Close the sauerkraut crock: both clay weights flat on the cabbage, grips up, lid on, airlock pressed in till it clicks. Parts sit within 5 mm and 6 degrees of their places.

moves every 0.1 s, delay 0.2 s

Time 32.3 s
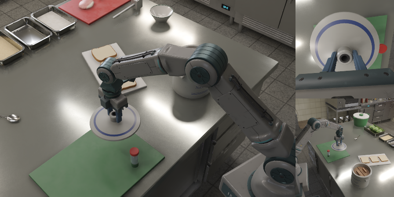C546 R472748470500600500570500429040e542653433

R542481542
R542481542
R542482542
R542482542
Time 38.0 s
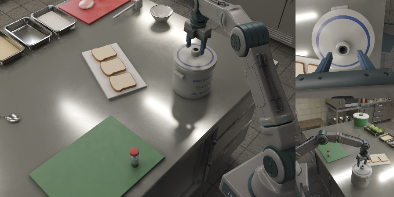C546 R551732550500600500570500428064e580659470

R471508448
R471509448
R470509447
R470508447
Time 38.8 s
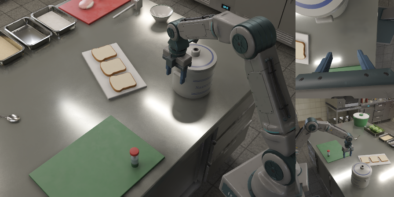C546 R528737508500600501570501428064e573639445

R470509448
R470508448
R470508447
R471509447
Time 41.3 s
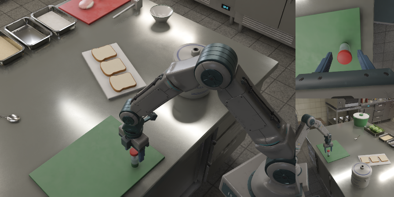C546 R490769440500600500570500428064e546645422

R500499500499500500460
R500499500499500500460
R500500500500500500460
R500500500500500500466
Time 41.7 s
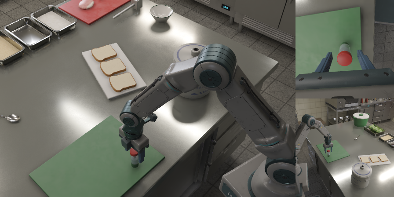C546 R490770440500600500570500428064e545646422

hold
hold
hold
hold
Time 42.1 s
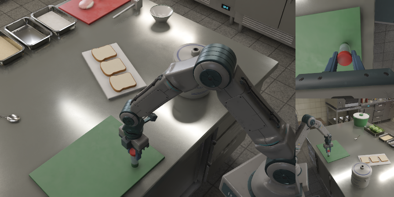C546 R489770440500600500570500428033e545646422

hold
R500494500
R500487500
R501477501
R503471504
R509467516
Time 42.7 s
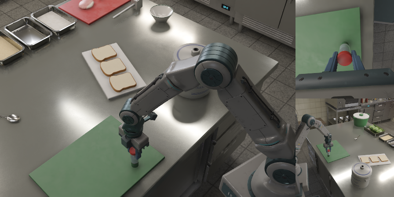C546 R489768440500600500570500428033e546645422

R517466530
R524471541
R527476546
R527480547
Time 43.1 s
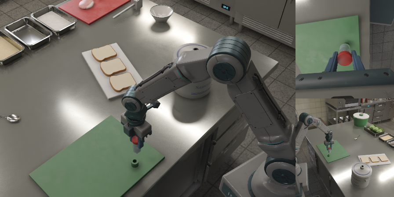C546 R493755446500600500570500428033e554639422

R527480548
R527480548
R527479548
R527480548
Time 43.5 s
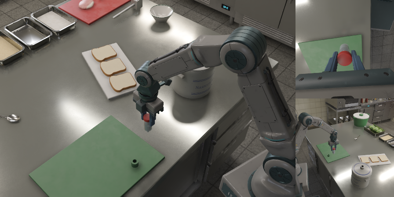C546 R502747462500600500570500428033e563635428

R527480548
R527480548
R527480548
R527481548
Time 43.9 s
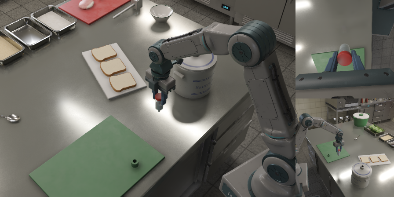C546 R513739482500600500570500428033e569635433

R527480548
R527480548
R527480547
R527480548
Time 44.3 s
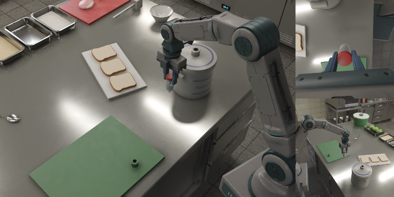C546 R525730504500600500570500428033e573636440

R527480548
R527480548
R527481547
R527481547
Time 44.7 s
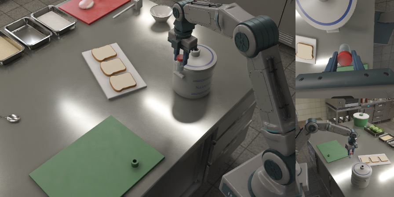C546 R535722523500600500570500428033e576640449

R527482547
R526487547501501501500
R524495543
R517506529
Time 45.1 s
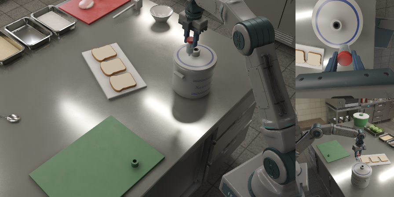C546 R546714542500600500570500428033e578649461

R509513515
R502510504
R500504501
R500500500
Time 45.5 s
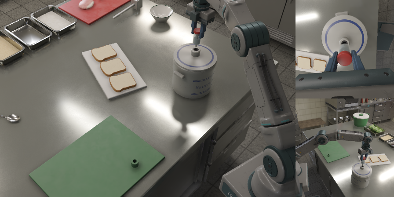C546 R553715555499600500569501427033e581659471

hold
hold
R500506500
R501512500499500499500
R501515500
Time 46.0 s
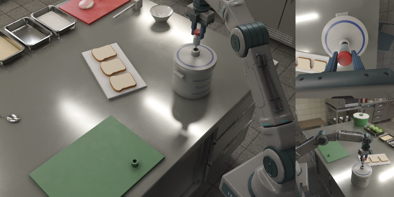C546 R553716555499600501569501428033e580659471

R500513500
R500511500
R500510499
R500509500
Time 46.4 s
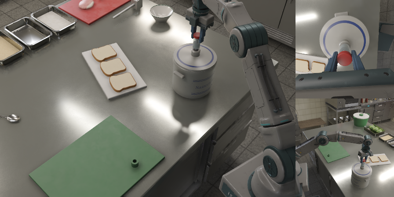C546 R553721555500600500569500428033e580660471

R500508500
R500511500
R500514500
R500514500
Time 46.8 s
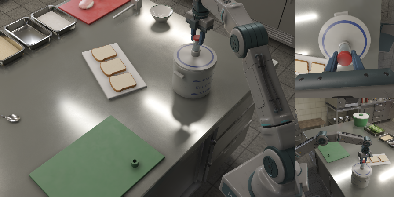C546 R554724555500600500569500428033e580660471

R500512500
R500506500
R500500500
R500498500
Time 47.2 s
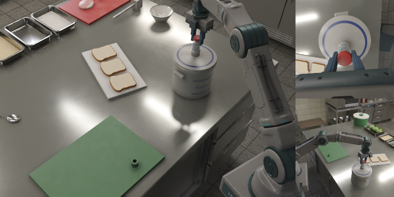C546 R554724555500600501569500428033e580660471

hold
hold
R500498499500500500535
hold
hold
